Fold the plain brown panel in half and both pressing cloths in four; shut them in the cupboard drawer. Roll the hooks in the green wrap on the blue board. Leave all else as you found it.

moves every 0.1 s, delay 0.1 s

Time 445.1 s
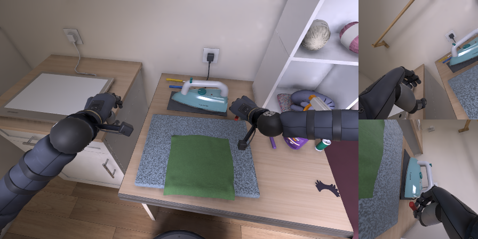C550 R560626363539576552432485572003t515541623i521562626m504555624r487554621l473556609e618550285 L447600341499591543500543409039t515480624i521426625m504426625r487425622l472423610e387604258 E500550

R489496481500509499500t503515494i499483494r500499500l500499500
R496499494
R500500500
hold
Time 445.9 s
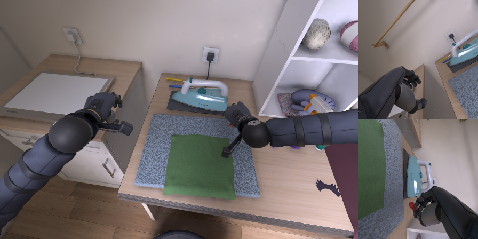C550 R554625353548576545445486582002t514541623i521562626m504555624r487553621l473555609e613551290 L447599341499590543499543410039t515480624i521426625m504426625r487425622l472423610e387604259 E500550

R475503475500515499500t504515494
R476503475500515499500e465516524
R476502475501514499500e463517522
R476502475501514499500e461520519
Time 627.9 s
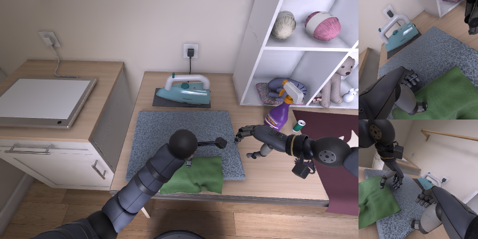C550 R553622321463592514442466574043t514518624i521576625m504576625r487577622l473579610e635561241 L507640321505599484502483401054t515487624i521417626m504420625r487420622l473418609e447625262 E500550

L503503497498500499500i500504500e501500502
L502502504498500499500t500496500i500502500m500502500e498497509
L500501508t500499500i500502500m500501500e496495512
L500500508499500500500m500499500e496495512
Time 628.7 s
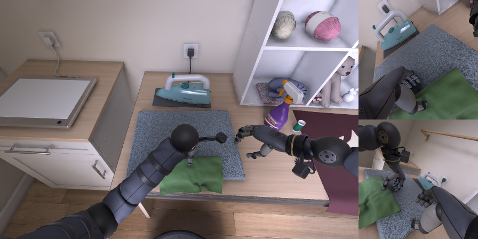C550 R553622321463592514442466574043t514518624i521576625m504576625r487577622l473579610e635561241 L508641324506598479502478402048t515485624i521421626m504422625r487421622l473419609e446623267 E500550

L500500505
L499500502
hold
Lt500497500
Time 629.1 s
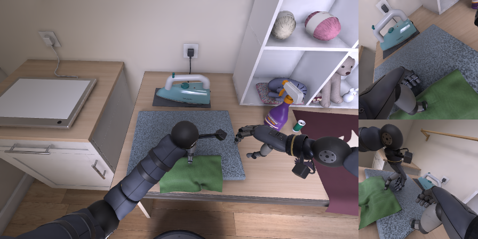C550 R553622321463592514442466574043t514518624i521576625m504576625r487577622l473579610e635561241 L508641326506597478502478403050t515487625i521421626m504422625r487421622l473419609e447622268 E500550

hold
L500501502t500496500
L500501505
L500500507
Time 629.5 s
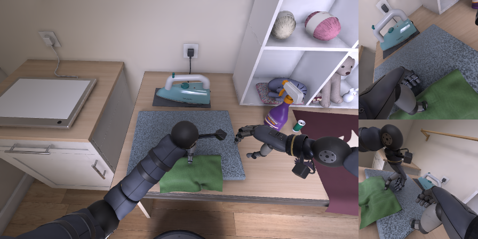C550 R553622321463592514442466574043t514518624i521576625m504576625r487577622l473579610e635561241 L508641326506597478502478403050t515487625i521421626m504422625r487421622l473419609e447622268 E500550

L500500507t500495500e497496508
L500501507e494495511
L500501507e494495511
L500501508t500496499e495495510
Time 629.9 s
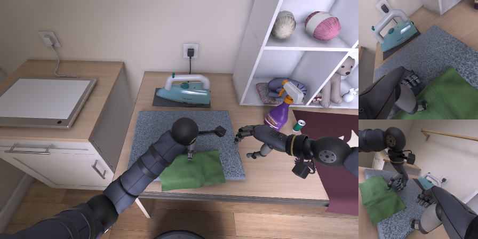C550 R553622321463592514442466574043t514518624i521576625m504576625r487577622l473579610e635561241 L508641329506597478502478403049t515486625i521421626m504422625r487421622l473419609e446621271 E500550

L500501508e495494509
L500501506t500496499e496495507
hold
hold
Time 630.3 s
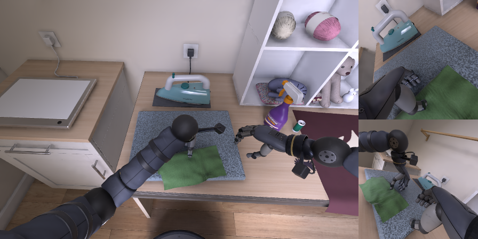C550 R553622321463592514442466574043t514518624i521576625m504576625r487577622l473579610e635561241 L508642332506597478502478403047t515484624i521421626m504422625r487421622l473419609e444619275 E500550

hold
L500495498500499500500t500499501i500501500m500501500r500501500l500501500e496497506
L499489497501498500500r500504500l500503500e492494511
L499485496501498500500t500496500i500504499m500502500r500507500l500507500e491492513
L500486494501498500500t500499500m500503500r500502500l500502500e491491513
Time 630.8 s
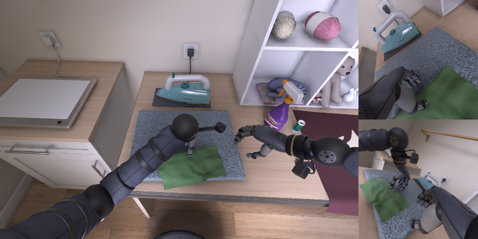C550 R553622321463592513442466574043t514518624i521576625m504576625r487577622l473579610e635561241 L508639331506597478503478402046t515483625i521422626m504422625r487423622l472420609e442617277 E500550

L500491489501497500500t500495499i500504499r500504500l500504500e491493510
L500495484501496500500t500499500i500501500m500503500r500499500l500499500e491495506
L500497482501495500500t500496499i500501500m500501499e492496504
L500498481500495500500t500500501i500501501m500502500r500500499l500500499e493496504
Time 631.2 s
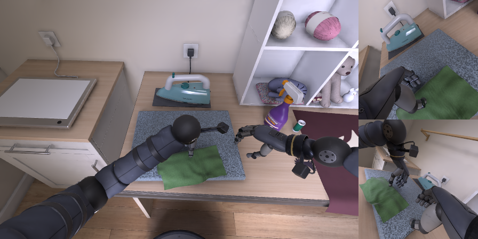C550 R553622321463592513442466574043t514518624i521576625m504576625r487577622l473579610e635561241 L508635327507598481508480402038t515479624i521426625m504425625r487427622l472425610e438614281 E500550

L500499481500495500500t500497500i500501500m500501500r500501500l500501500e493496505
L500499482500496500500t500500501i500502500m500502500l500502500e494496505
L501501484501496500500l500501500e498499501
L501503486501496500500i500499500m500499500r500501500l500501500
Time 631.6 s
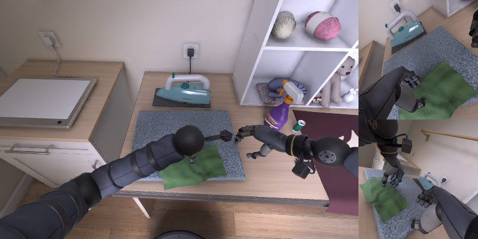C550 R553622321463592513442466574043t514518624i521576625m504576625r487577622l473579610e635561241 L508634319508598482515481403035t515477624i521428625m504427625r487427622l472425609e435613283 E500550

L501505488501497500500i500501500m500501500
L501505489501497501500
L501505493i500501500
L501506496
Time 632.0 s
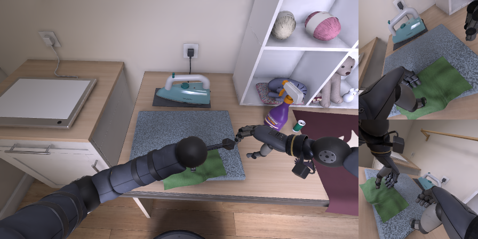C550 R553622321463592514442466574043t514518624i521576625m504576625r487577622l473579610e635561241 L508636314509598484520483404035t515478625i521429625m504428625r487428622l472426609e436614281 E500550

L500506499
L500506499
hold
L500501500
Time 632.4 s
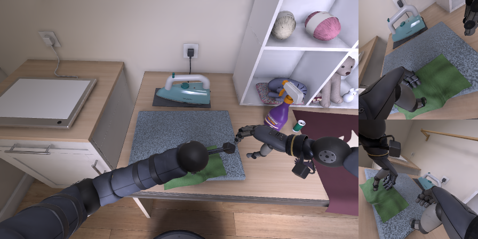C550 R553622321463592514442466574043t514518624i521576625m504576625r487577622l473579610e635561241 L509639313508598484521483404034t515478625i521429625m504429625r487428622l472426609e436615280 E500550

hold
hold
L500502497505500500500t500504499i500496500m500496500r500497500l500496500
L501504493511500500500
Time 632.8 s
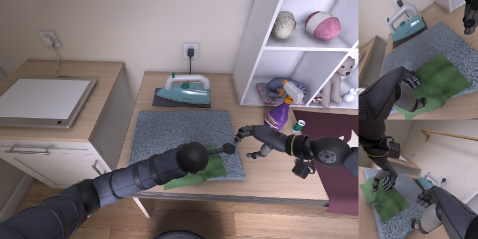C550 R553622321463592514442466574043t514518624i521576625m504576625r487577622l473579610e635561241 L509639313508598484521483404034t515478625i521429625m504429625r487428622l472426609e436615280 E500550

L501505491514500500500t500508499i500492500m500491500r500492500l500492500
L501505492514500501500t500504500i500495500m500494501r500496500l500497500
L500504497509500501500t500505500i500494500m500491501r500495500l500496500
L500503501504500500500m500492501r500497500l500497500
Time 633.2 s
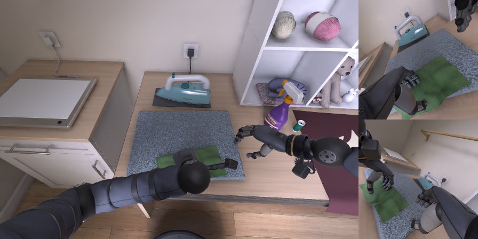C550 R553622321463592514442466574043t514518624i521576625m504576625r487577622l473579610e635561241 L509640311508600503521501402047t515485624i521422625m504422624r487421622l472419609e434617277 E500550

L499503503502500500500t500503500m500492501r500497500
L499503503m500494501r500498500l501498500
L499503504501500501500i500499500m500495501
L499503504
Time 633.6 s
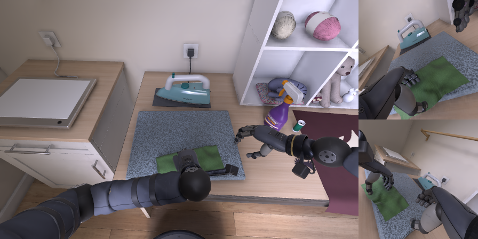C550 R553622321463592514442466574043t514518624i521576625m504576625r487577622l473579610e635561241 L509641312507599508521506402055t515488624i521418625m504417625r487418622l472415609e433617277 E500550

L499502502500500500500
L499502501m500499501
hold
Lm499501501
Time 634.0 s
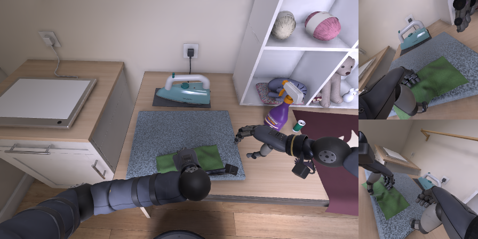C550 R553622321463592514442466574043t514518624i521576625m504576625r487577622l473579610e635561241 L509641312507599509521508402057t515488624i521418625m504414625r487418622l473415609e433617277 E500550

hold
L499502502m499501501
L499502504t500501500m500501501r500499500
L498502505m500501501
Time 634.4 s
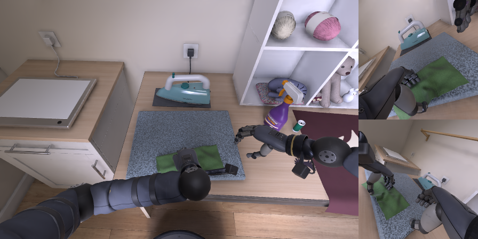C550 R553622321463592514442466574043t514518624i521576625m504576625r487577622l473579610e635561241 L509641313507599509521508402057t515488624i521418625m504416625r487418622l473415609e433617277 E500550

L498502505499501500500
L498502505
L498502505498500500500i500499500l500499500
L498502506498500500500
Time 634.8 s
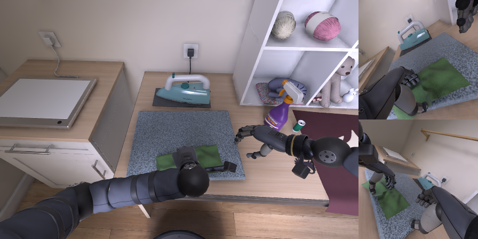C550 R553622321463592514442466574043t514518624i521576625m504576625r487577622l473579610e635561241 L508641315507599509520507402056t515489624i521418625m504419626r487417622l473415609e432616278 E500550

L498502506m500497500
L498502505499501500500m500496500e496497504
L498502504
L499501503m500496501
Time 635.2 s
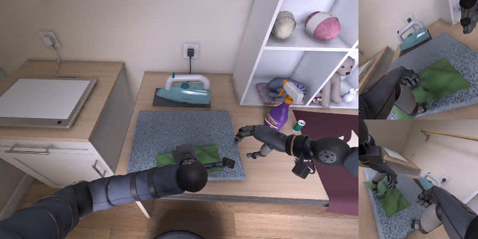C550 R553622321463592514442466574043t514518624i521576625m504576625r487577622l473579610e635561241 L508641316507599508519506402056t515489624i521417625m504418625r487417622l473414609e431615279 E500550

hold
hold
hold
L499498501500499500500t500502500i500499500m500497500r500498500l500499500
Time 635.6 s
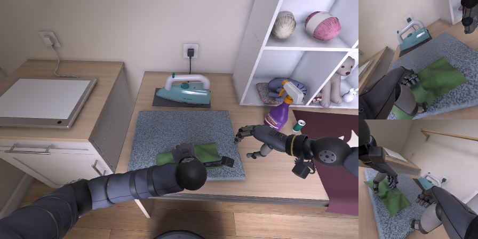C550 R553622321463592514442466574043t514518624i521576625m504576625r487577622l473579610e635561241 L508641317507599507519506402057t515489624i521417625m504416625r487417622l473414609e431615280 E500550

L498495502501499501500t500504500i500497500m500495500r500496500l500498500
L499493502502499502500m500495500l500498500
L499492502502499502500t500504500i500497500m500498500r500497500l500497499
L498495504i500498500
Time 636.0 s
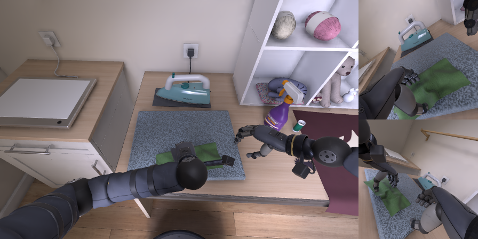C550 R553622321463592513442466574043t514518624i521576625m504576625r487577622l473579610e635561240 L507639318505599509520508402065t515492624i521414625m504411626r487413622l473412609e432614280 E500550

L496498506501499501500t500503500i500497500m500499499r500497500
L495500507501499501500l500498500
L495500508501499501500t500503500i500497500m500498500r500497500l501500500
L495500508501499501500l500499500
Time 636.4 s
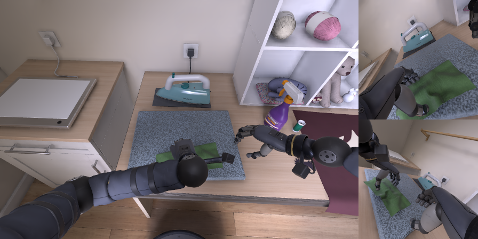C550 R553622321463592514442466574043t514518624i521576625m504576625r487577622l473579610e635561241 L506638320504599511521510403069t515495624i521411625m504411625r487411622l472409608e432614281 E500550

L496500507t500503500i500497500m500497500r500497500l500497499
L497502506499499500500t500503500i500497500m500497500r500497500l499496498
L498504504497500500500t500503500i500497500m500497500l500497499
L499505503496500499500t500504500i500496500m500496500r500496500l500496498
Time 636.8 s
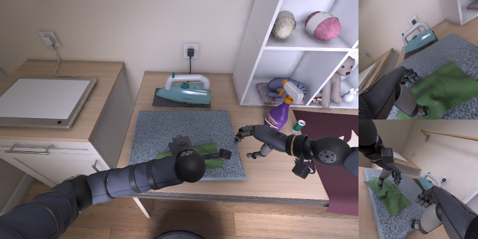C550 R553622321463592514442466574043t514518624i521576625m504576625r487577622l473579610e635561241 L504638323503599511523510403075t515498624i521408625m504408625r487407622l472407608e431613282 E500550

L500505503496500499500
L499505503496500499500t500505500i500495500m500496500r500495500l500495498
L499505502496500499500m500497500l499495498
L499505502497500499500i500498500
